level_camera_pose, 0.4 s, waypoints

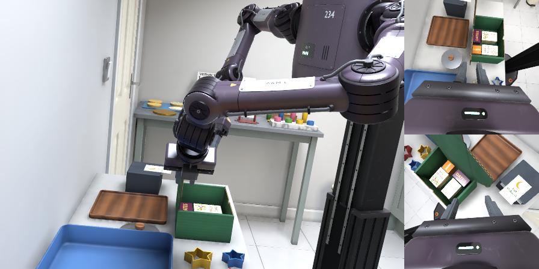R 43 373 1321, -28 85 -45, -78 7 62, 63. L 2 347 968, -5 74 67, 100 1 7, 22. Base. Camera 547, 3 23 97, 99 -12 0
R511593580472585455422507562063 L500587492495574567600501507022 B500500500

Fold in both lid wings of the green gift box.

R506590589482580443407506536063 L501587492495574567600501507022
